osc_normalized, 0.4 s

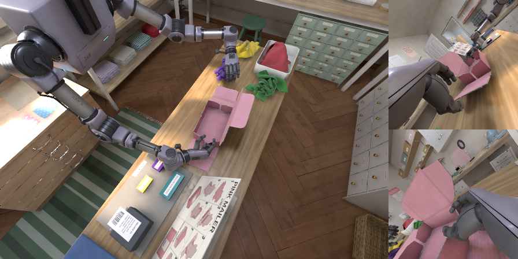R 594 -68 864, 12 98 -16, 99 -13 0, 22, tips 19 22 124, 23 73 126, 5 44 73, -11 40 65, -27 38 58. L 590 338 911, 28 -48 -83, -17 83 -53, 50, tips 15 -15 124, 23 -79 125, 5 -79 125, -14 -80 122, -35 -80 109. Base. Camera 680 -464 1669, -19 46 -87, 94 35 -2

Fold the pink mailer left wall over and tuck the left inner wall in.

[0.000, 0.000, 0.000, 0.000, 0.000, 0.000, 0.41, 0.000, 0.000, 0.000, 0.000, 0.000, 0.000, 0.000, 0.000, 0.000, 0.000, 0.000, 0.000, 0.000, 0.000, 0.000, -0.030, -0.134, -0.157, -0.001, -0.102, -0.166, -0.03, 0.000, 0.000, 0.000, 0.000, 0.000, 0.000, 0.000, 0.000, 0.000, 0.000, 0.000, 0.000, 0.000, 0.000, 0.000, 0.000, 0.000, 0.000]
